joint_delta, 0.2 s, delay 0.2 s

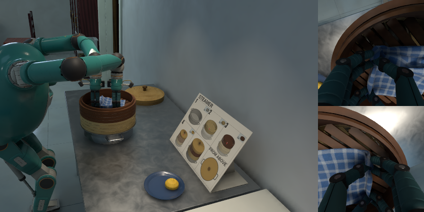R joints 117 85 -89 111 -78 89 -22, 460 -304 192, -4 -11 -99, -30 -95 11, 0, tips 0 -9 144, 12 6 145, -12 6 145. L joints 134 -1 -84 61 -67 77 160, 363 -270 189, -3 -11 -99, 29 95 -11, 0, tips 0 12 145, 12 -2 145, -12 -1 145. Torso joints 419. Base. Camera 196 -1496 764, 35 84 -42, 93 -36 6

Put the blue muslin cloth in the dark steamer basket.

R483571527512545431442500t500513494i500491496m500490495 L550404487343516613451500t500485493i500510495m500509496 B500500500
